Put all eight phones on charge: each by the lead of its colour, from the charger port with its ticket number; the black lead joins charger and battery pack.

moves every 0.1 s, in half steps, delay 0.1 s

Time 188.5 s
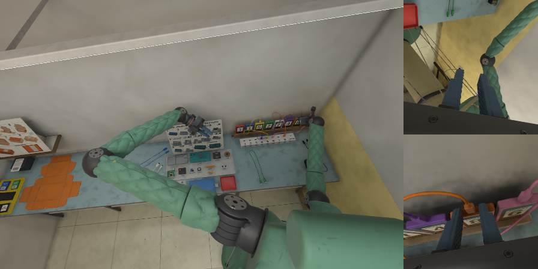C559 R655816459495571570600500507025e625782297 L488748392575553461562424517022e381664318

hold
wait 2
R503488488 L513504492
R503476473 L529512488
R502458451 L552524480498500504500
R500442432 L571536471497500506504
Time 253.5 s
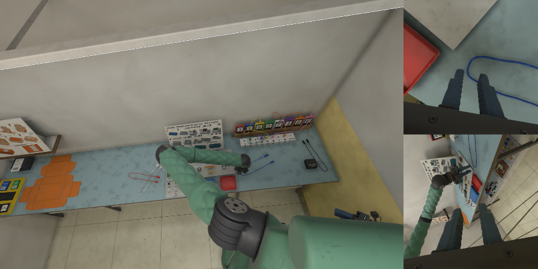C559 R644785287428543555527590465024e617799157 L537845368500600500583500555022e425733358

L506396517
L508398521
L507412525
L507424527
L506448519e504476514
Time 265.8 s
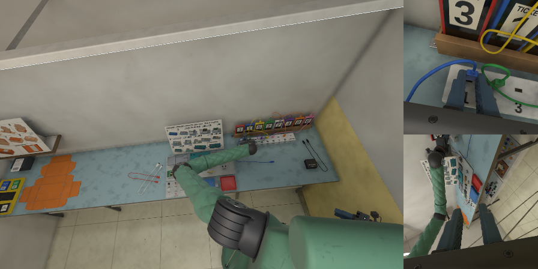C559 R644785287428543555527590465024e617799157 L550841432495570571600500506015e442766343

L500508498
L500510498
L500514500
L500516500
L500518500
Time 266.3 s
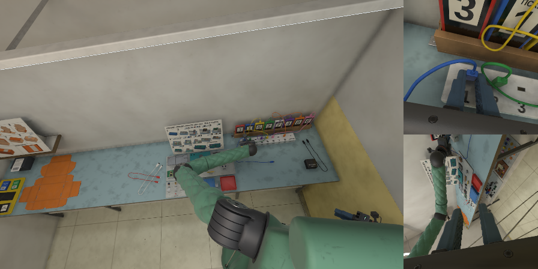C559 R644785287428543555527590465024e617799157 L550843432495569572600500506015e443768343

hold
L500510500
L500504500
L500498498
L500496498
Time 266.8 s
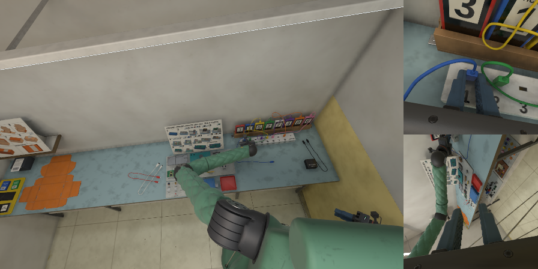C559 R644785287428543555527590465024e617799158 L550844432495569573600500507015e444768342

hold
hold
L500496498500500500514
L500496498500500500513
hold
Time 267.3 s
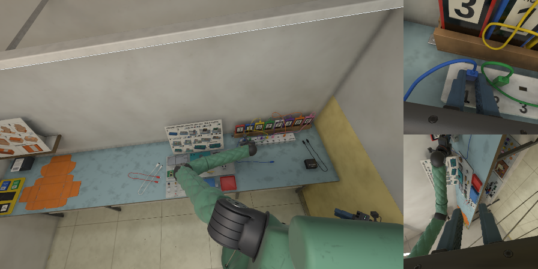C559 R644785287428543555527590465024e617799157 L550844432495570572600500506016e443768342

hold
hold
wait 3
L503488488e501496506
L507478475
L521470455498496496500
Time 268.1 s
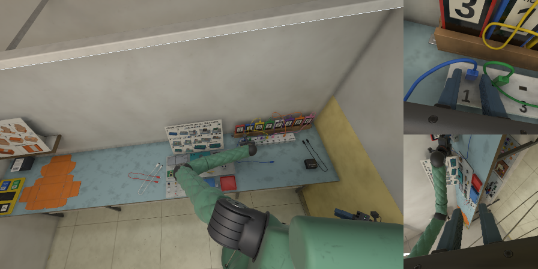C559 R644785287428543555527590465024e617799157 L550844432495570572600500506028e443767343

L533468438491490489503
L541472437477476474503e515518488
L544478441463464460503e521524486
L544486447455456453495e522530479
L545490449452454449494e523536473
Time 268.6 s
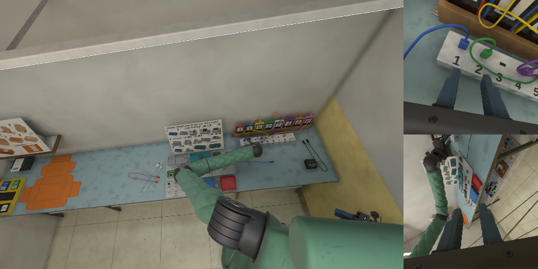C559 R644785287428543555527590465024e617799157 L558836418498581559596485524031e444771339

L545492453454454449500e521538468
L545492455454454451500e522538461
L543494455454454451500e521540453
L545498455454454451500e520544445
L545500455454454451500e521546439
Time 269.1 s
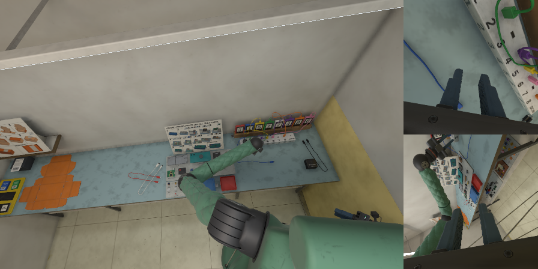C559 R644785287428543555527590465024e617799157 L570835405523594523561467572025e449781329

L543500455454454451503e523548431
L543506455454454449500e525550419
L544514457458456450500e531550414
L542522459465462460495
L536530464475474473500
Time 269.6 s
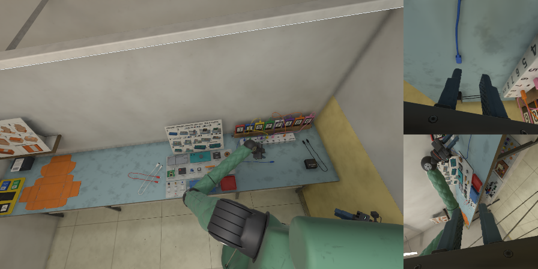C559 R644785287428543555527590465024e617799157 L582837393560580503511488599028e455794309

L525532475486486483500
L513526489495494492500
L504514496
hold
hold
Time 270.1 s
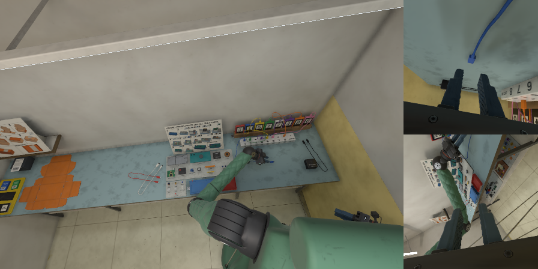C559 R644785287428543555527590465024e617799158 L588844388571571502497500600023e460799298

hold
hold
L510502499
L520508500
L534518498
L540530500
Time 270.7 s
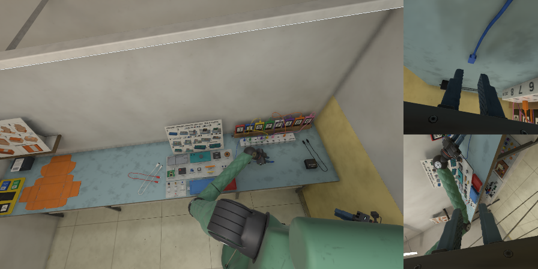C559 R644785287428543555527590465024e617799158 L590845388571571502498500600023e462800299

L534534498
L524530497
L512522499
L504514500
L500506498
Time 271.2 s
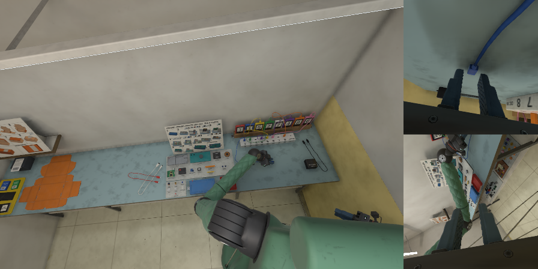C559 R644785287428543555527590465024e617799158 L598854388571571502498500600023e470802299

hold
hold
L498498500500500500477
hold
hold
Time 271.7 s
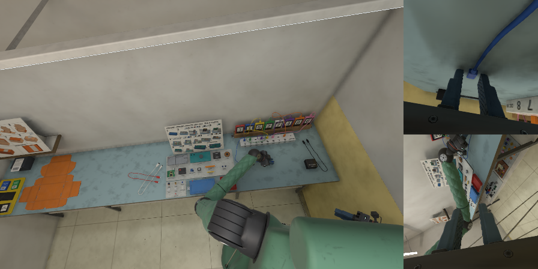C559 R644785287428543555527590465024e617799158 L598855388571571502498500600023e470802299

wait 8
L498496498
hold
hold
hold
L500486498
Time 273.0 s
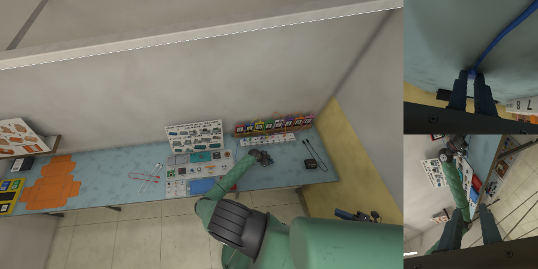C559 R644785287428543555527590465024e617799158 L598855388571571502498500600011e470802299

L498470500
L494444505502504504500
L491422511509508509500
L482410522519520522500e473470569
L475410531530532533500e471456598
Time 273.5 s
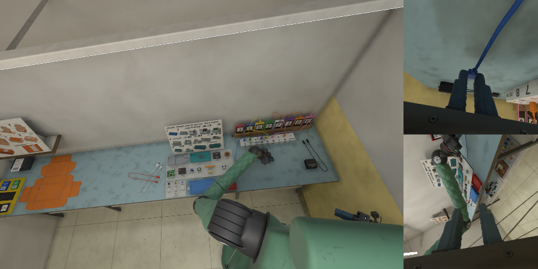C559 R644785287428543555527590465024e617799158 L597846389569572502499498600011e468801302

L468416542537540542500e474444614
L461424549544546547500
L454434555544546549500
L449440562546546551500
L449450564544546549500
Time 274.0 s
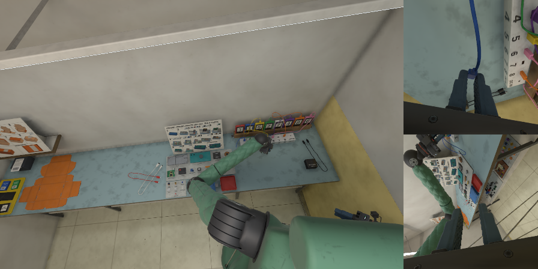C559 R644785287428543555527590465024e617799157 L588823402538592512542471586011e460786330

L445454570546548551500
L445460570546546549500e480430575
L448460572546544549500
L446462574544546549500
L448466578544546549500
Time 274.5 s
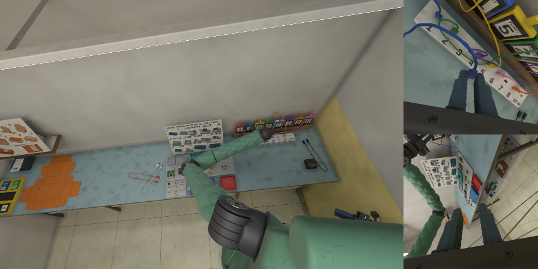C559 R644785287428543555527590465024e617799157 L573812421506590543585473545011e454768350

L453470586541540544500
L458476593534534536500e486452534
L472498592523522524500e501468528
L488518578511510511500e518490518
L497526545e521504508
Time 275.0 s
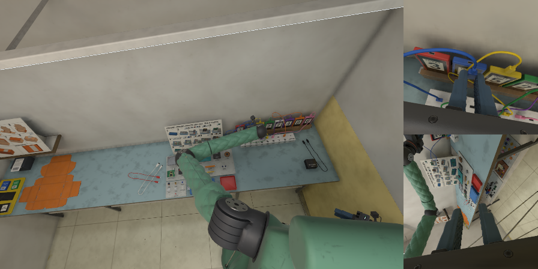C559 R644785287428543555527590465024e617799157 L561807445495571570600500508011e448754359

L500522518
L502514502
L502502498
hold
hold
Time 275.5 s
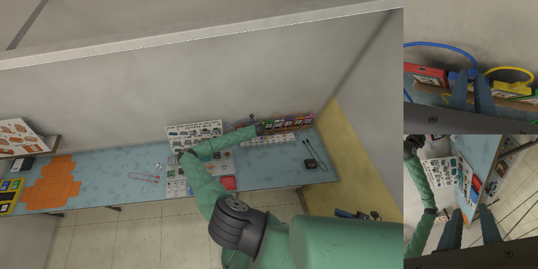C559 R644785287428543555527590465024e616799157 L561813452494570571600501507011e451755360

hold
hold
hold
L504496496
hold
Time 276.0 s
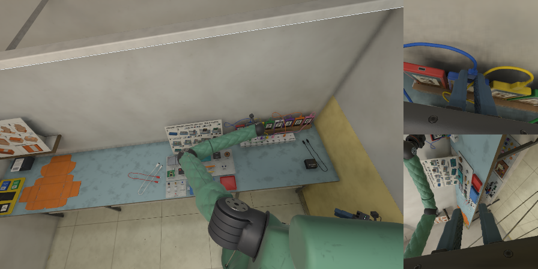C559 R644785287428543555527590465024e617799157 L561813452494570571600501507011e451755360

hold
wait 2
L500498498
L498500498500502500500
L498500498
L500502498
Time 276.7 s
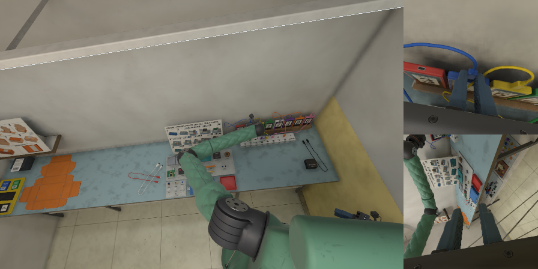C559 R644785287428543555527590465024e616799157 L561813452495570571600501506011e451755360

L502506498
L502508498
L502508498
L500510498
L500512498
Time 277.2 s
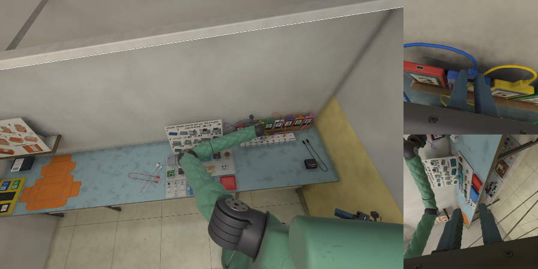C559 R644785287428543555527590465024e617799157 L561815452495570571600501506011e451756359

L500516498
L500514500
L500508498
L500502496
L500496496
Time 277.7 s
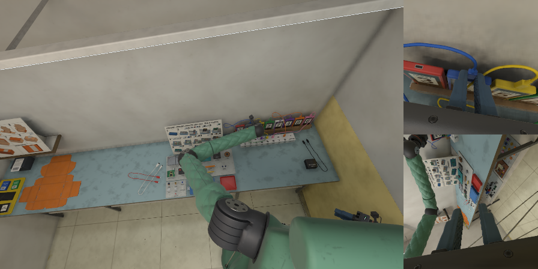C559 R644785287428543555527590465024e617799157 L561816452495570572600501506011e452757359

L500494496
hold
hold
hold
hold
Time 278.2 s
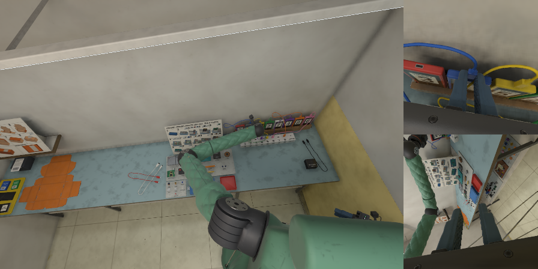C559 R644785287428543555527590465024e617799157 L561816452495571571600501506011e451757359

hold
L502494498500500500515
L502494498500500500513
hold
L500496498
hold
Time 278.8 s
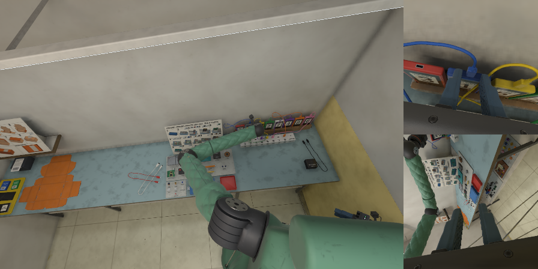C559 R644785287428543555527590465024e616799157 L561815452495571570600501506024e451756359

hold
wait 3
L502490486
L503480470
L504472443e485496496
L507468417e479498490
